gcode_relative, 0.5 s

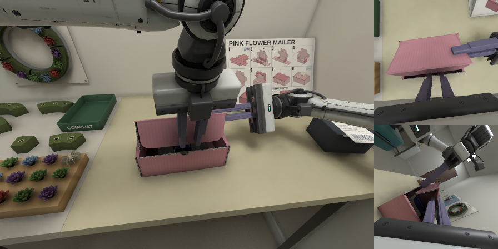R 477 -135 137, -3 100 -1, 56 3 83, 7. L 415 -68 118, 25 0 -97, 1 -100 0, 24. Base. Head -10 37. Camera 155 -15 362, 79 -14 -60, -17 -98 0

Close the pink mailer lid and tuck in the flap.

T1 G91 G1 X-7.5 Y0.1 Z-13.2 A0.2 B-8.8 C0.0 S0.0
T2 G91 G1 X-7.0 Y0.7 Z-8.5
